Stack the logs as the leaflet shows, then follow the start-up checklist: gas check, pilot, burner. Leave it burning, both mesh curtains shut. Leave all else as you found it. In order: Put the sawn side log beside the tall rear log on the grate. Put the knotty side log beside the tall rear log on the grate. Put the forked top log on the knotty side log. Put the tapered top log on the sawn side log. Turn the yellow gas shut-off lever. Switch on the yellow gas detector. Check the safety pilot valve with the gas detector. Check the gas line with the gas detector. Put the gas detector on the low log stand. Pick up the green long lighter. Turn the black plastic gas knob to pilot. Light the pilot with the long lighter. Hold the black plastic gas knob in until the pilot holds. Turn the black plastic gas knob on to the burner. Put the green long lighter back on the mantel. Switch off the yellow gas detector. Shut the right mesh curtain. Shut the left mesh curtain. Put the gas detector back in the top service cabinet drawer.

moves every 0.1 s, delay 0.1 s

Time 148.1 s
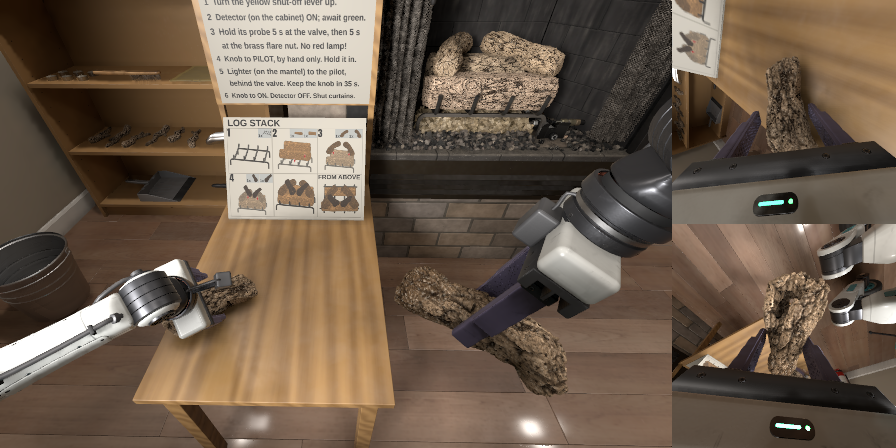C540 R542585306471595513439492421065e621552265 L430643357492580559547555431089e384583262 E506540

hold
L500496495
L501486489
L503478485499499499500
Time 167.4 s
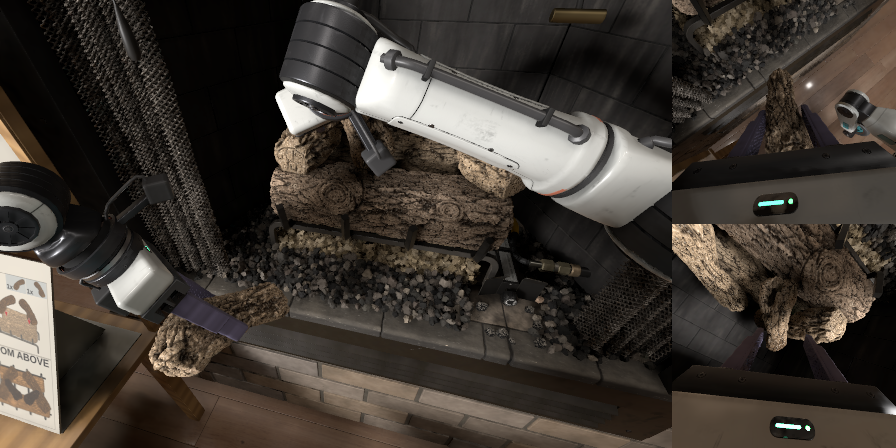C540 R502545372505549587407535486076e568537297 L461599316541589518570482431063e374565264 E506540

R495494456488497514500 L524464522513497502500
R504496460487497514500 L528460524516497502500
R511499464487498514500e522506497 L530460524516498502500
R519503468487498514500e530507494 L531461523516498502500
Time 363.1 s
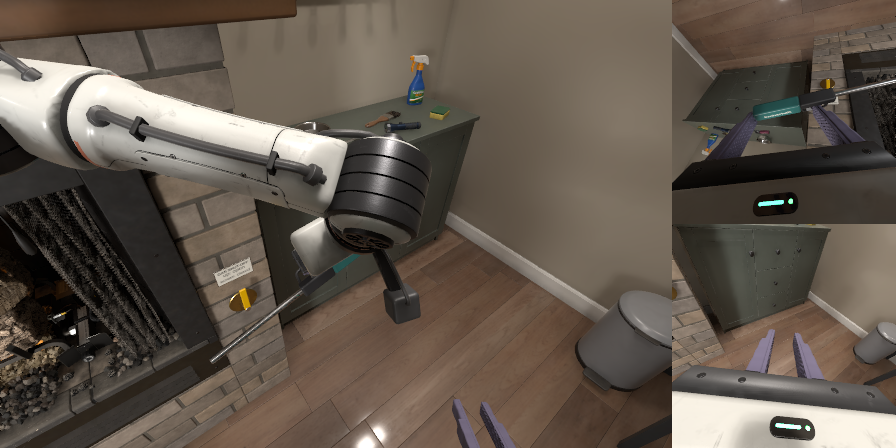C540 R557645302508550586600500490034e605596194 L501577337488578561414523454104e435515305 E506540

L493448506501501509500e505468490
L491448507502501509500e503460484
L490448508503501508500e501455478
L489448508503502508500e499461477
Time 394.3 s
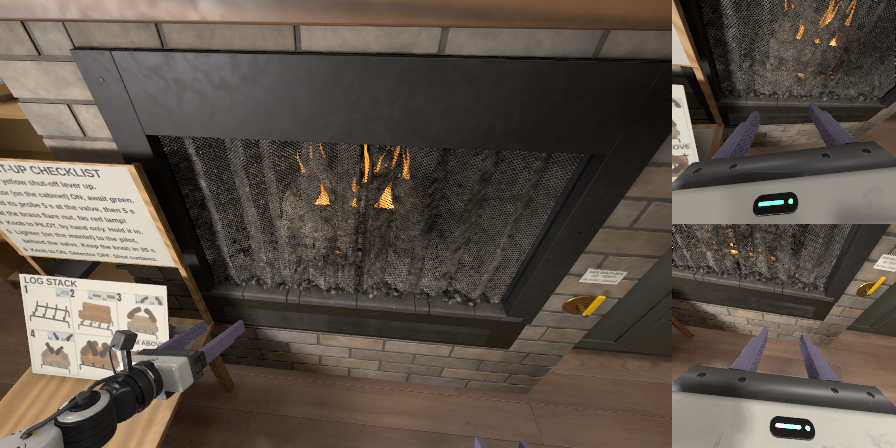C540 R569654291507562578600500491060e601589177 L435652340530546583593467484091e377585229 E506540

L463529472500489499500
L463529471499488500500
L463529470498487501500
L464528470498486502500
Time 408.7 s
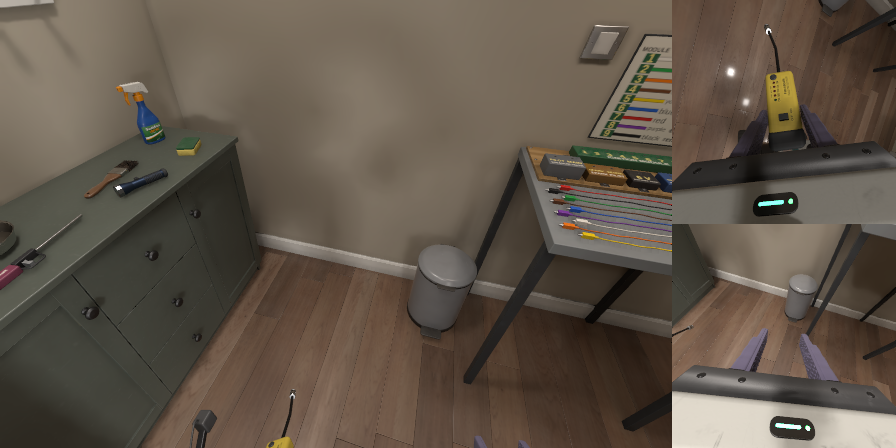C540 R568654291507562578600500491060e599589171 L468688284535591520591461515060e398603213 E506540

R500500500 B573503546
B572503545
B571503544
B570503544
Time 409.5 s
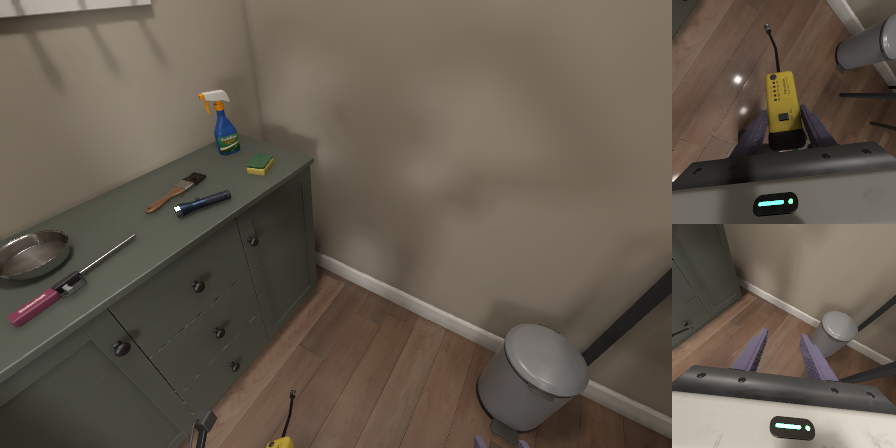C540 R568654291507562578600500491060e600589172 L468688284535591520591461515060e398603214 E506540

L500499500501499500500 B559502537
B556502534
B552501532
B548501530
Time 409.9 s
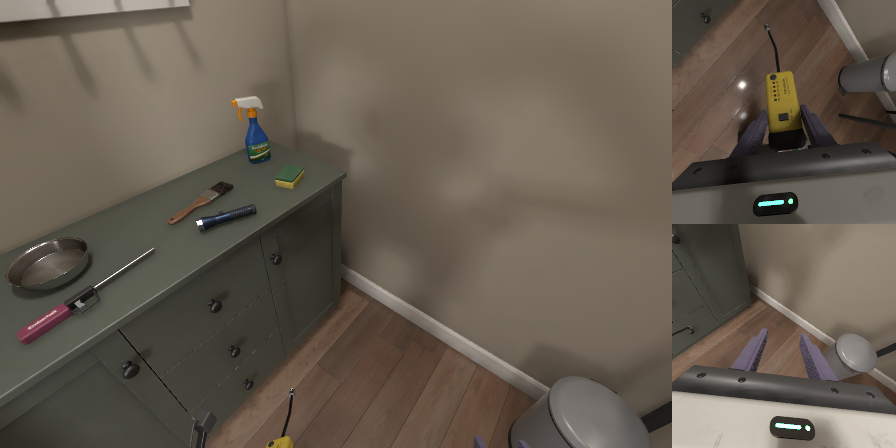C540 R568654291507562578600500491060e600589173 L468688284535591521591461515060e398603213 E506540

B545501528
B542501526
B537501524
B533501521
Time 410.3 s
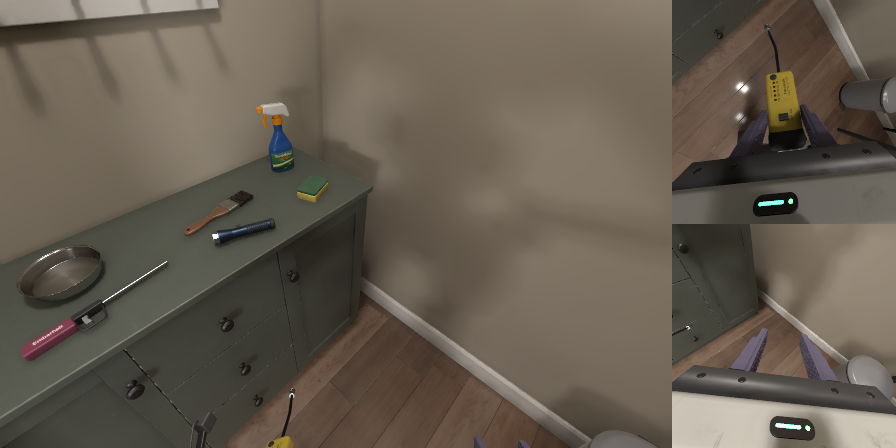C540 R568654291507562578600500491060e600589174 L468688284535591521591461515060e398603214 E506540

B528501517
B524500514
B519500512
R501500499 B514500509
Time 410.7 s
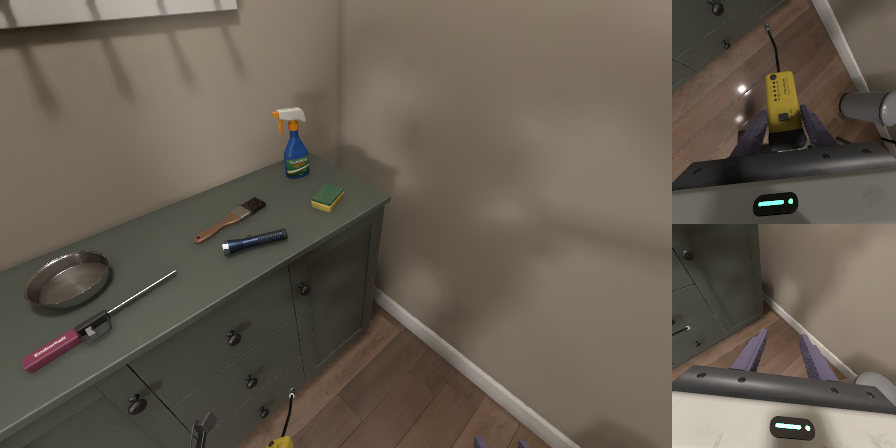C540 R568654291507562578600500491060e600589175 L468688284535591521591461515060e398603214 E506540

B509500506
B505500503
B506500496
B515500481
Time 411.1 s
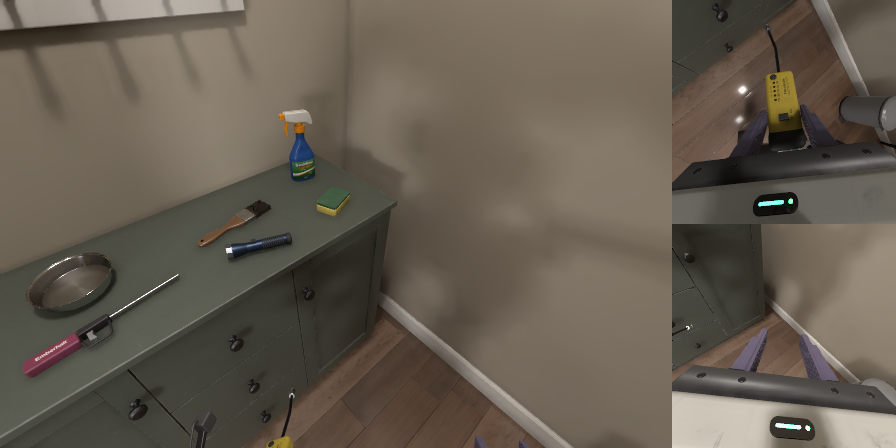C540 R569654291507562578600500491060e601589177 L468688284535591521591461515060e399603215 E506540

R500500500 L501500501 B529499463
L501500502499501500500 B541498448
B548497440
B549497439
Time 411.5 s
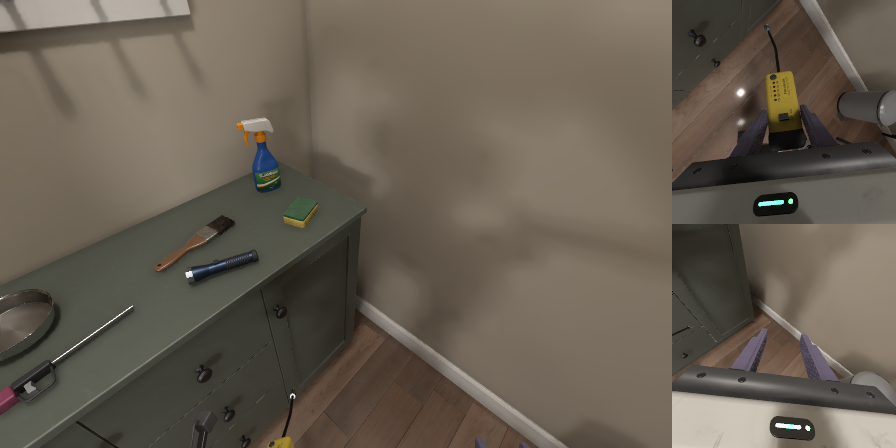C540 R569654291507562578600500491060e601589177 L468688285535591521591461515060e398603210 E506540

B545498444
B537499454
B524499469
B510499487
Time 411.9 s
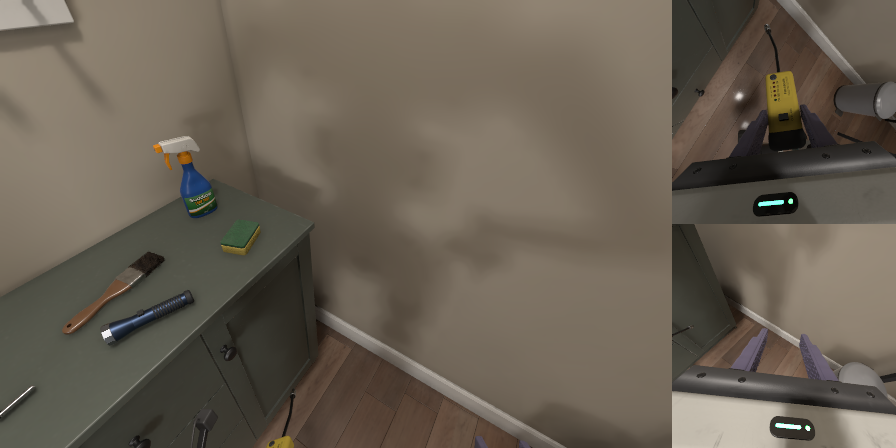C541 R569654290507562578600500491060e601589176 L468688284535591520591462515060e398603213 E506540

R500499499
hold
hold
hold
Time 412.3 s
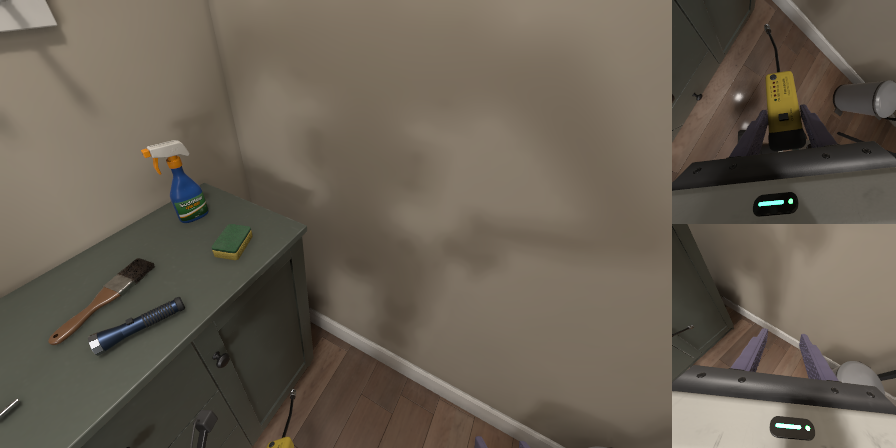C540 R569654291507562578600500491060e601589177 L468688284535591520591461515060e399603216 E506540

hold
L496487504503505500500
L492474509505510500500
L491461514506512498500
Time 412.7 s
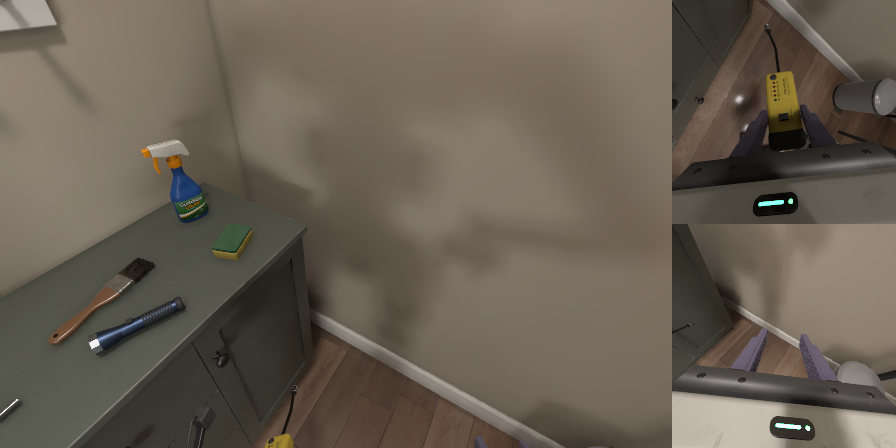C540 R569654291507562578600500491060e601589177 L467684286536591521592461509060e397602216 E506540

L492452518507512496500
L495447519507511494500
L497447520506510493500
L496447521505508493500
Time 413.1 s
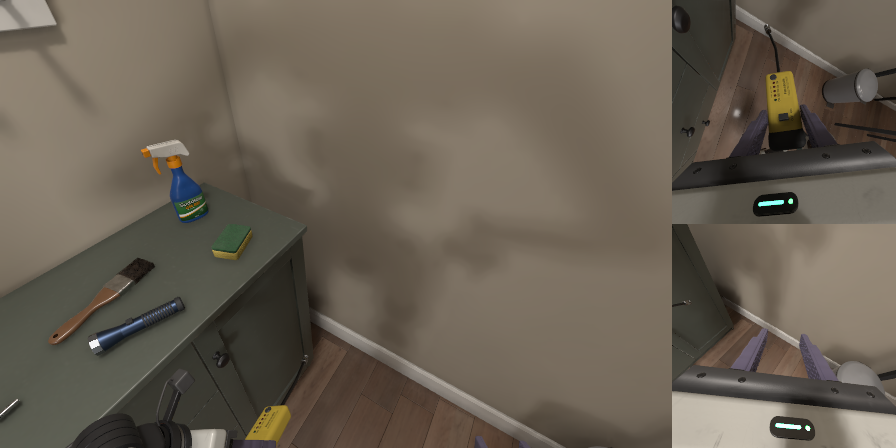C540 R569654291507562578600500491060e601589177 L464663293546586523589455489060e384592223 E506540

L495448521505506493500
L493448522505505492500
L490449522505505492500
L486450522505504493500e482466508
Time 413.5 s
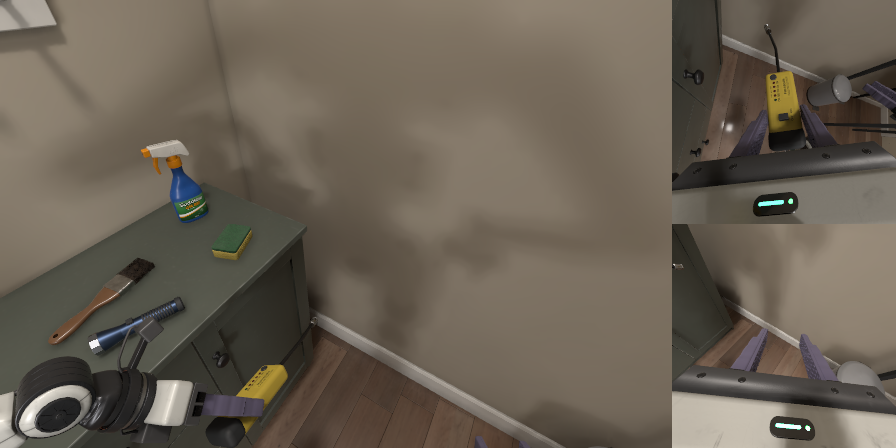C540 R569654291507562578600500491060e601589177 L461640303557578524582447477060e373579231 E506540

L482453523505503493500
L477456523506502494500
L471458523506501496500e493479493
L466463523506500497500e499496488
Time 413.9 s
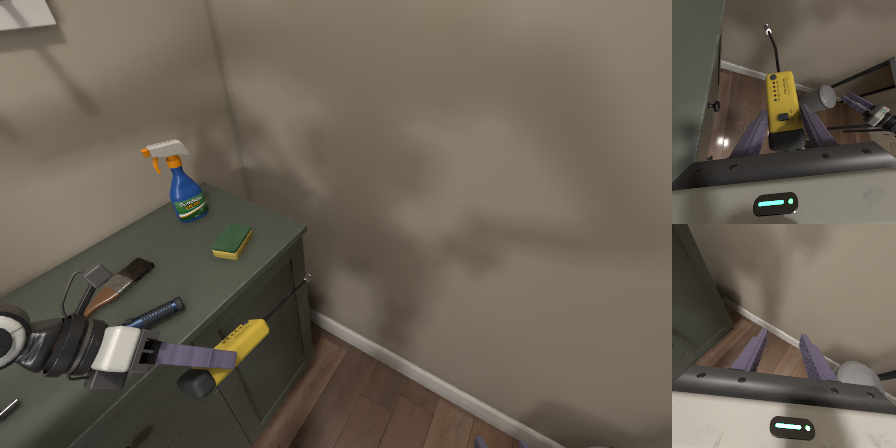C540 R569654291507562578600500491060e601589177 L452620312565571527576443468060e366564233 E506540

L460468523506500499500e502507487
L455474521507499501500e504510489
L452479520507499502500e503508491
L449486518506498503500e503507494
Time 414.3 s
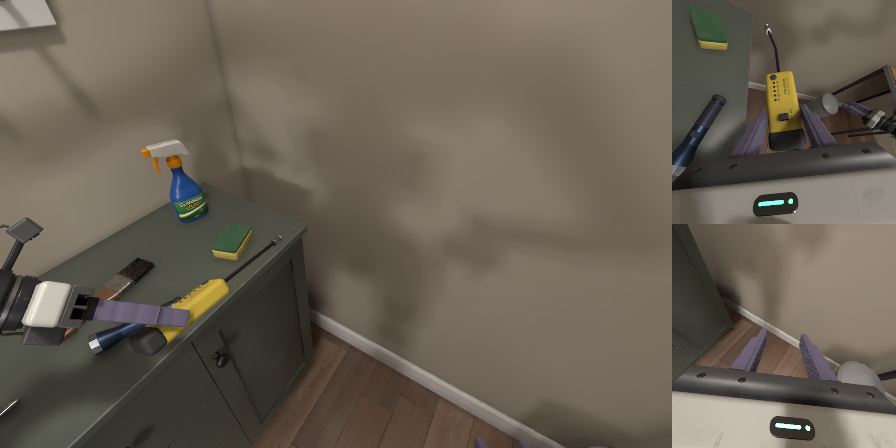C540 R569654291507562578600500491060e601589177 L434606322566568534575446463060e366564229 E506540

L446490517506498504500e502504497
L445494516506498505500
L444498514506498506500
L443501513506498508500
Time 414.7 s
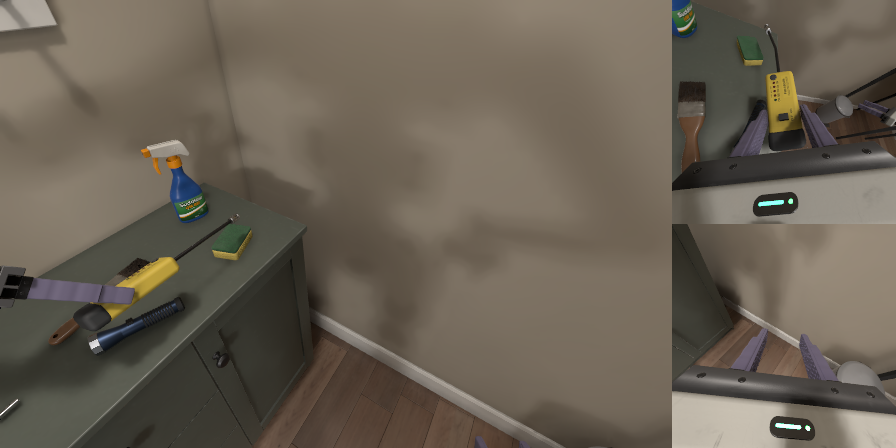C540 R569654291507562578600500491060e601589177 L411602329561568541579454459060e367566227 E506540

L443504512506498508500
L443506511505498508500e498496504
L443508510505498509500e497493505
L443510509505498510500e498494506
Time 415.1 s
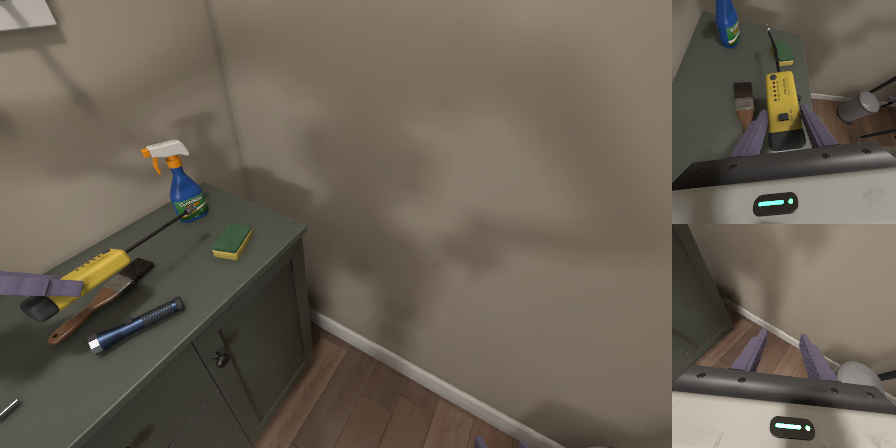C540 R569654291507562578600500491060e601589177 L386604334552571548584467457060e367565228 E506540

L443512508505498510500e499496506
L443513508505498510500e498494509
L443514507505498510500
L443514507505498510500
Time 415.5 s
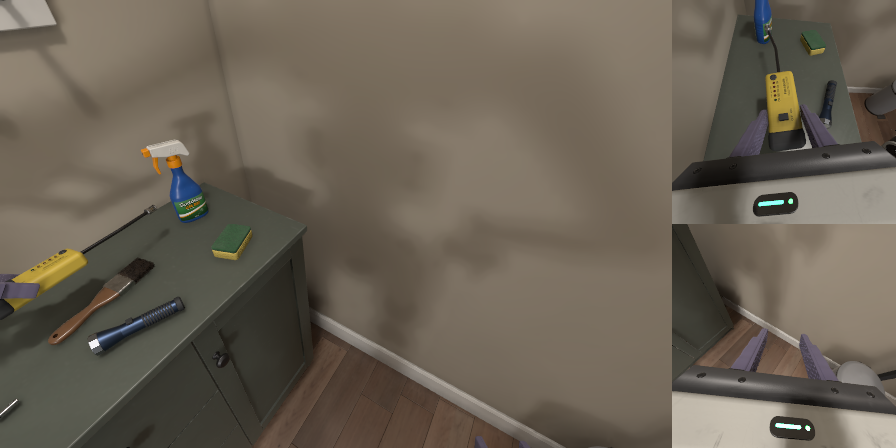C540 R569654291507562578600500491060e601589177 L361609338541573555589483457060e366563232 E506540

L446516506505498510500
L456521506504498509500
L468528504502499506500
L483531502501499503500
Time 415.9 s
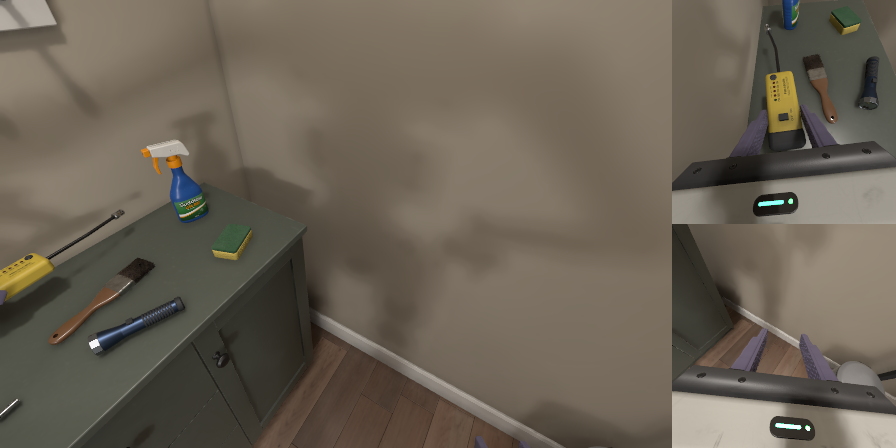C540 R569654291507562578600500491060e601589177 L340617340530574560591498458060e366561239 E506540

L495531501
L500528500
L500523500500500501500
L500516500
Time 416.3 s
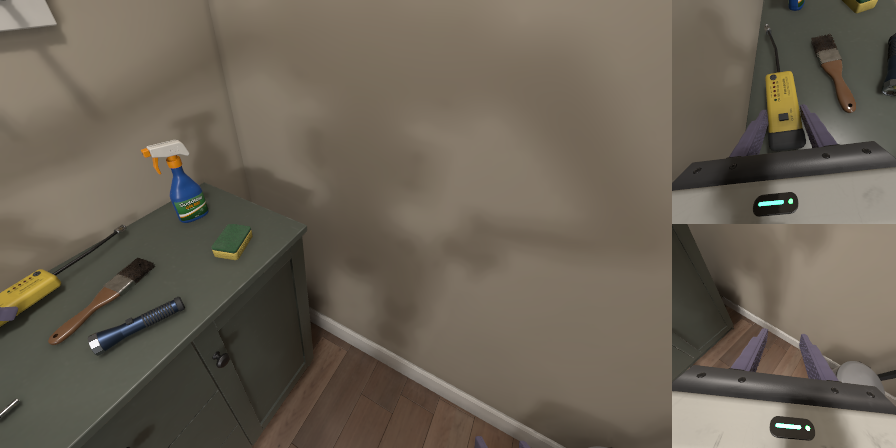C540 R569654291507562578600500491060e601589177 L337629341528574561591500458060e368567244 E506540

L500510500
L500504500
hold
hold
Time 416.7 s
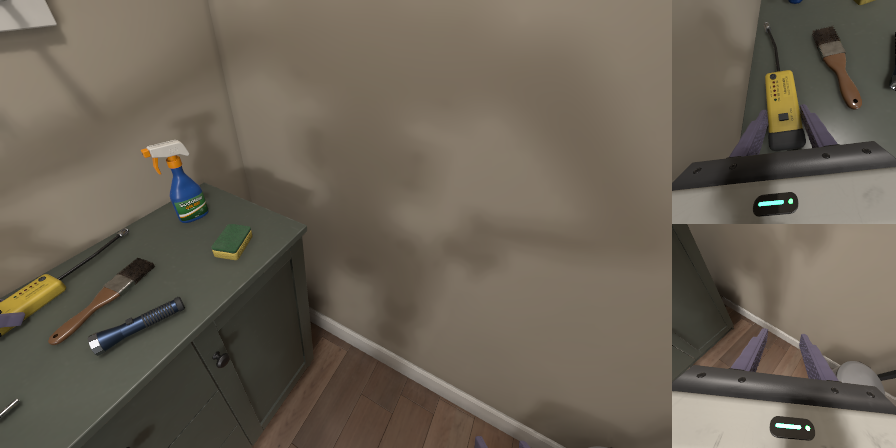C540 R569654291507562578600500491060e601589177 L337633341528574561591500458060e370570246 E506540

L500502500499500500532
hold
hold
hold
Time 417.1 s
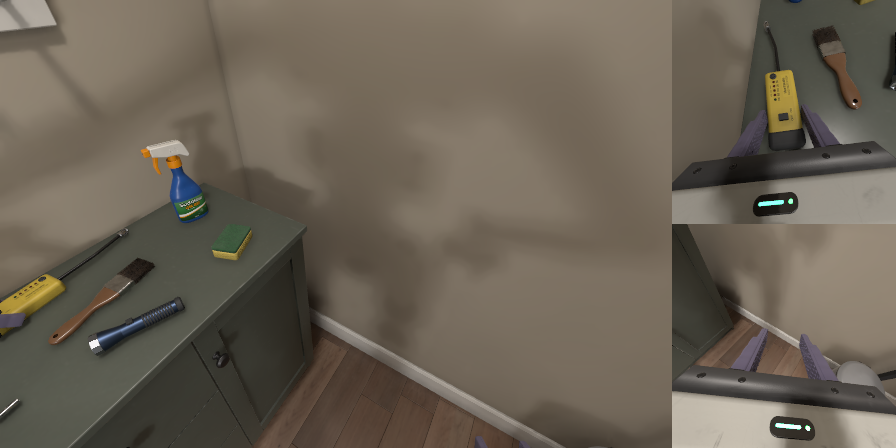C540 R569654291507562578600500491060e601589177 L337633341528574561591500458075e370569247 E506540

hold
hold
hold
hold
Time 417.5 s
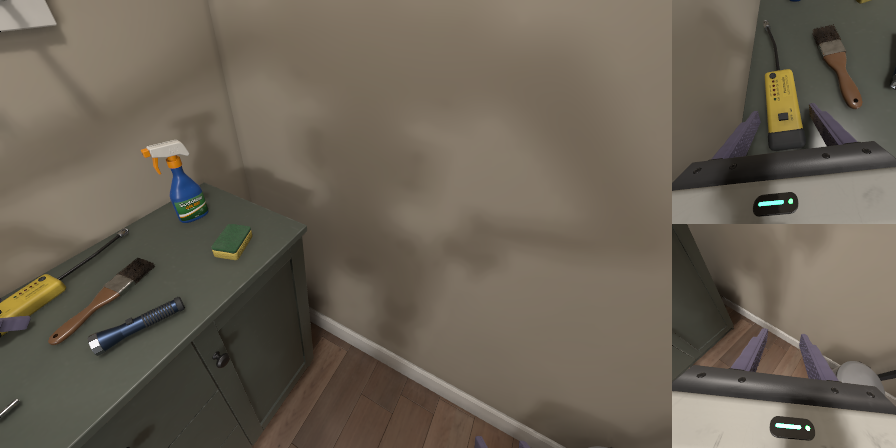C540 R569654291507562578600500491060e601589177 L337633341528574561591500458092e370570247 E506540

L500495499
L499486498
L498478497e493486489
L499473496e491482487
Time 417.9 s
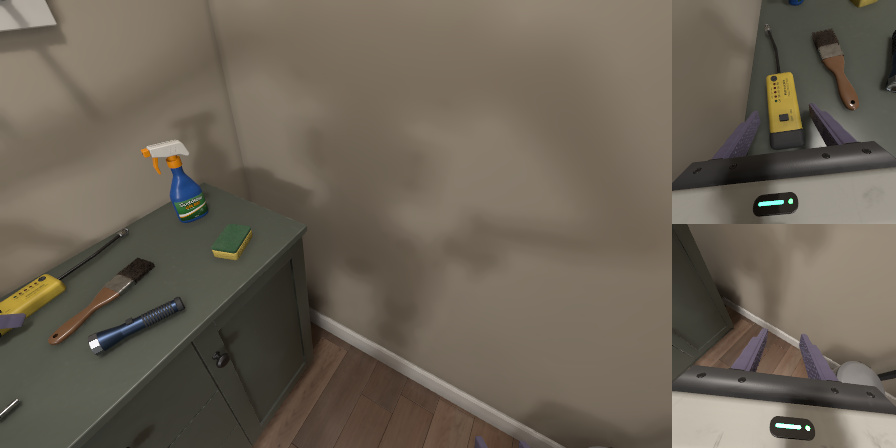C540 R569654291507562578600500491060e601589177 L337629340528574561591500458092e369568245 E506540

L499467494
L499460494
L505461492
L515471487
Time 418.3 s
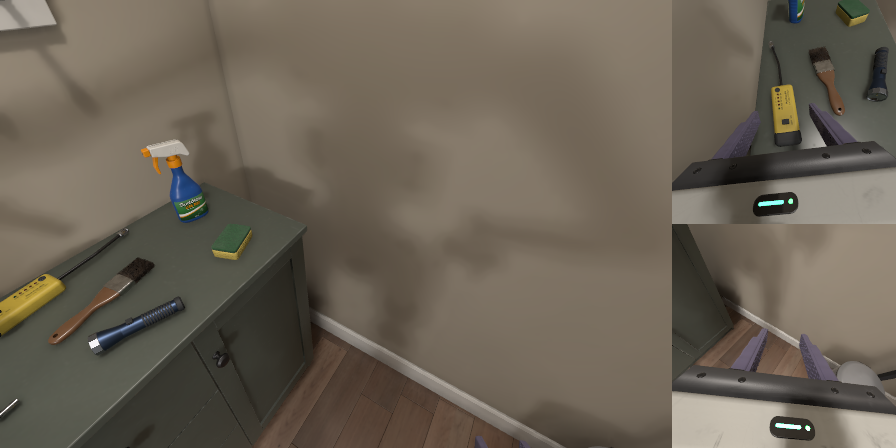C540 R569654291507562578600500491060e601589177 L337614338528574561591500458092e365560239 E506540

L519479483
L524480480
L531479477
L533479474
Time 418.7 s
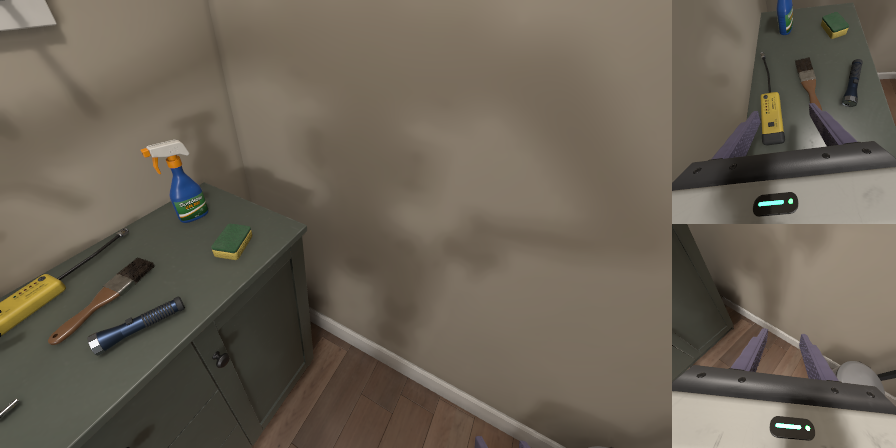C540 R569654291507562578600500491060e601589177 L347604330527575561591500459092e366562227 E506540

L533480474
L529484478
L522488484e507506484
L514493491e503501490
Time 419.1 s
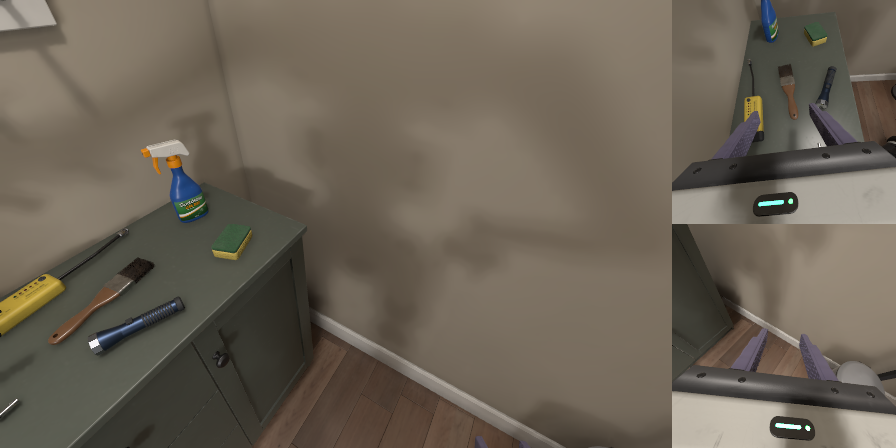C540 R569654291507562578600500491060e601589177 L359596320527575561591501459092e370570215 E506540

hold
L501500500
hold
hold
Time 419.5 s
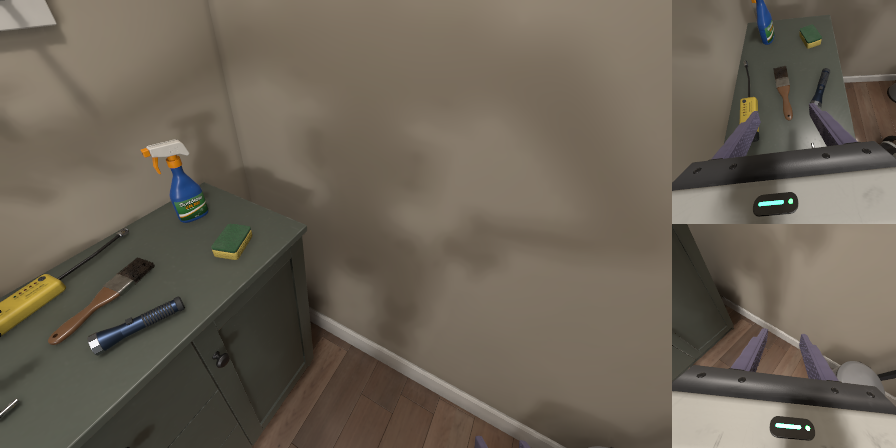C540 R569654291507562578600500491060e601589177 L362594318528574561591500458092e371570212 E506540

hold
hold
hold
L500501499
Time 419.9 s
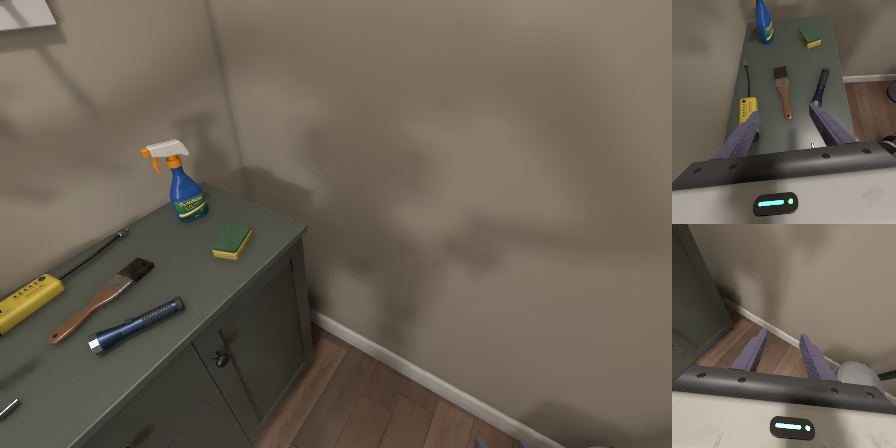C540 R569654291507562578600500491060e601589177 L362594318528574561591500458092e371570212 E506540

hold
L500500500
hold
hold
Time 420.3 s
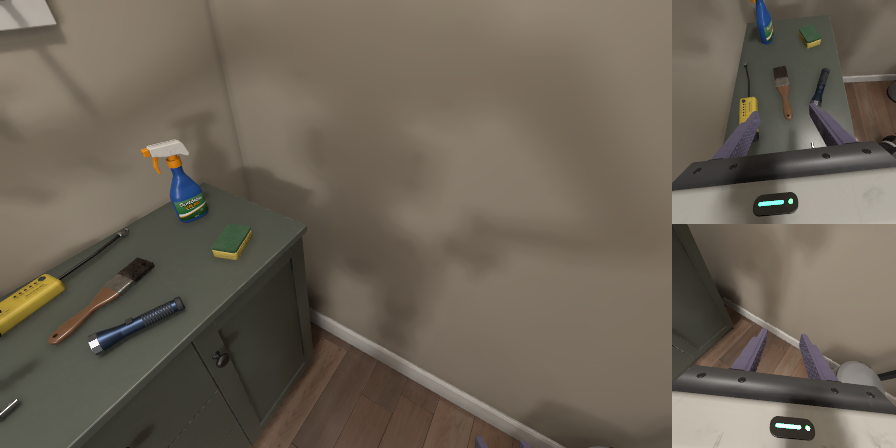C540 R569654291507562578600500491060e601589177 L362595318528574561591500458092e371570212 E506540

hold
hold
hold
hold
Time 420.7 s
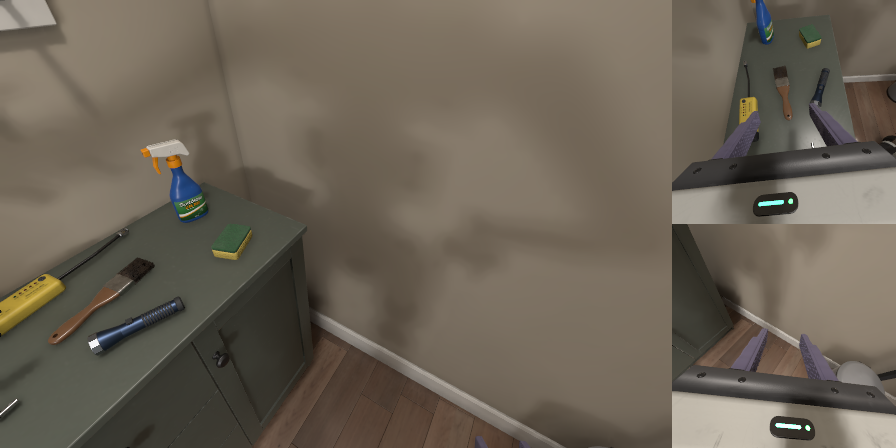C540 R569654291507562578600500491060e601589177 L362595318528574561591500458092e371570212 E506540

hold
hold
hold
hold
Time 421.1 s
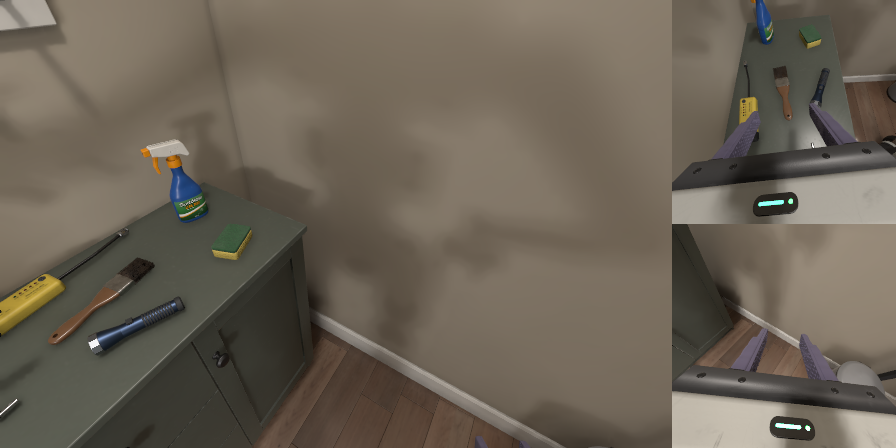C540 R569654291507562578600500491060e601589177 L362595318528574561591500458092e371570212 E506540

hold
hold
hold
hold
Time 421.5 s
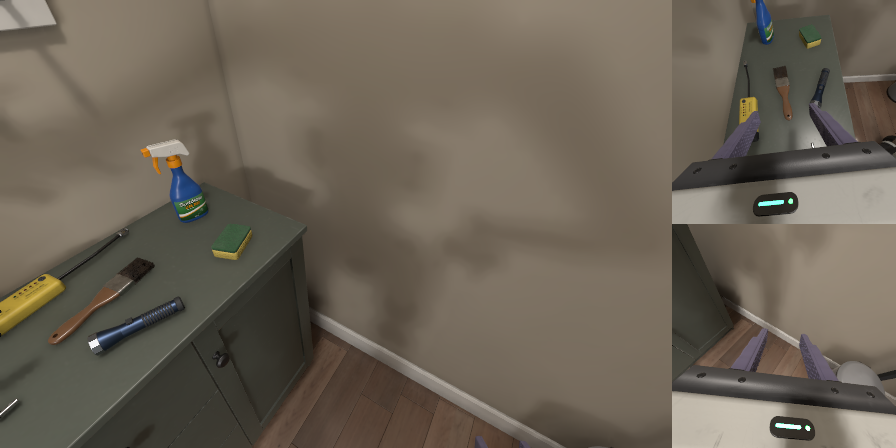C540 R569654291507562578600500491060e601589177 L362595318528574561591500458092e371570212 E506540

done
